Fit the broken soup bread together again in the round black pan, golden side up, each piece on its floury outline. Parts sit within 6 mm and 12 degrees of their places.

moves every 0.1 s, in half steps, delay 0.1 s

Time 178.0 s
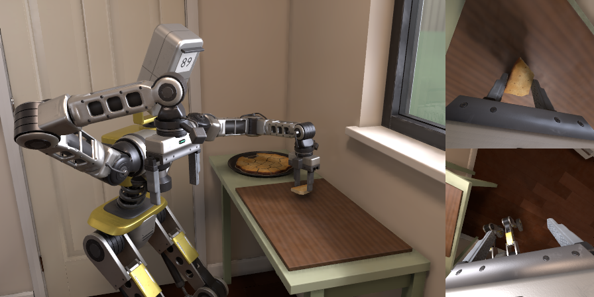C518 R471586444500600501441500419110e402549450 L570650596503600498560497420050e529604653

L457500633498494499500
L457500633500494500500
L457500633500494500500e394424550
L457498633498494499500e394432535
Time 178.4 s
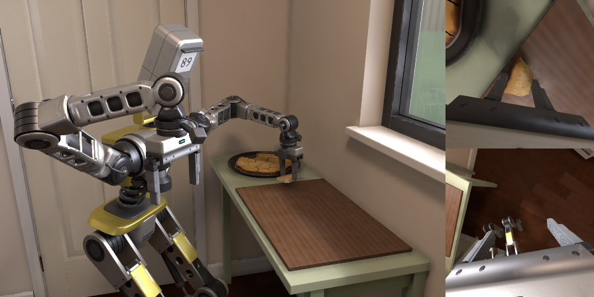C518 R471586444500600501441500419110e402549450 L561650624504600497563495423050e507589671

L457498633498494499500e398442524
L457498633498494499500e409452512
L457500633500494500500e420464506
L457500633501494498500e429478503
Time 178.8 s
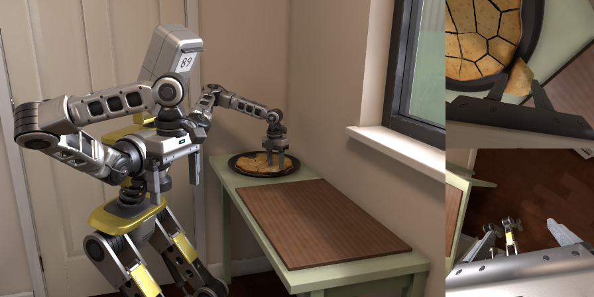C518 R471586444500600501441500419110e402549450 L552650653504600495567493426050e486576677

L457500633501496498500
L457500633498496499500
L458502632498494499500
L458508632500494500500
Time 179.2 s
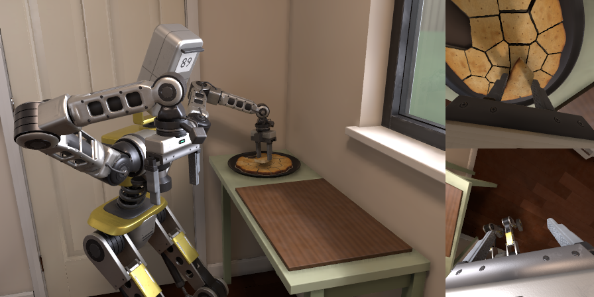C518 R471586444500600501441500419110e402549450 L543650681506600494569492429050e472573677

L459516630500496500500e487526506
L462520614500496500500
L470518591
L481510561500498500500
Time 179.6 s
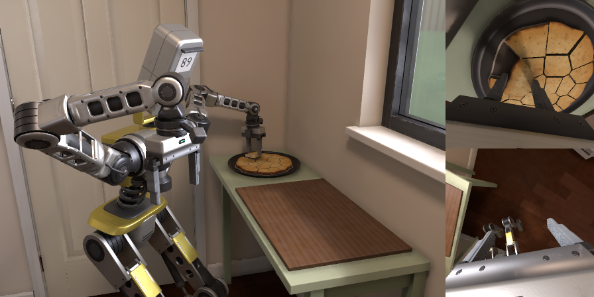C518 R471586445500600501441500419110e402549450 L534653707506600494572491431050e469577678

L489504537
L497500516
hold
hold
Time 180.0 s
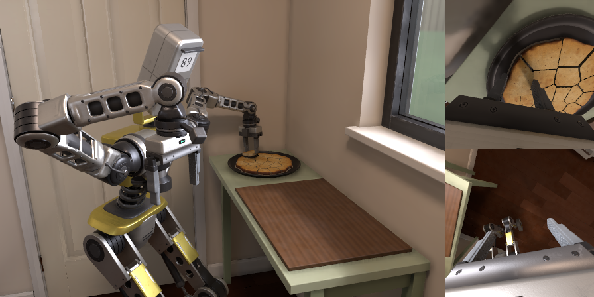C518 R471586444500600501441500419110e402549450 L532654714507600493572491432050e471579679

L500500500
L500502500
L500508500
L500516500
L500520500501500498500
